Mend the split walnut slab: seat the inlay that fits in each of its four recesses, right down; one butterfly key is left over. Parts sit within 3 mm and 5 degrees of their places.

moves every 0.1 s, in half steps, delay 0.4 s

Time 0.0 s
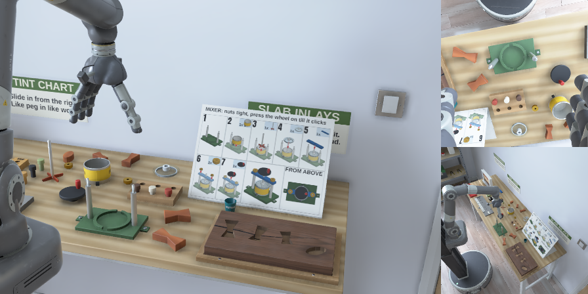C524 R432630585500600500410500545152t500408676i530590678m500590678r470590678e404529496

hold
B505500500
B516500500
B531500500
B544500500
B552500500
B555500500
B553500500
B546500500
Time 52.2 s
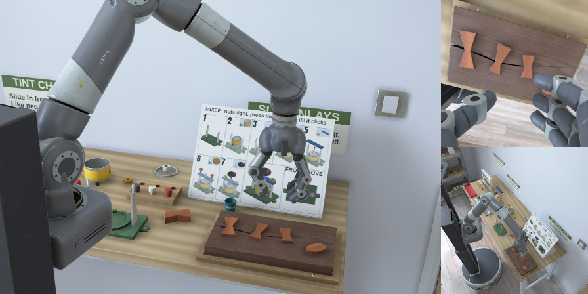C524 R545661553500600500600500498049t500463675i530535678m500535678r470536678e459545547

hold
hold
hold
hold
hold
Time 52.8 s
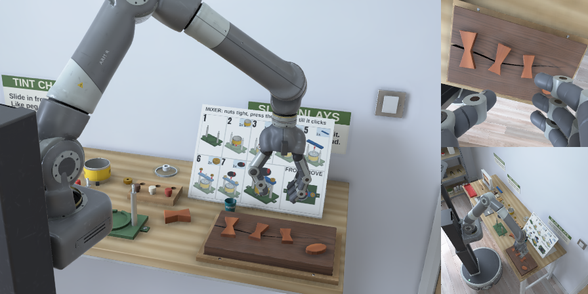C524 R545661553500600500600500498049t500463675i530535678m500535678r470536678e459545547

done
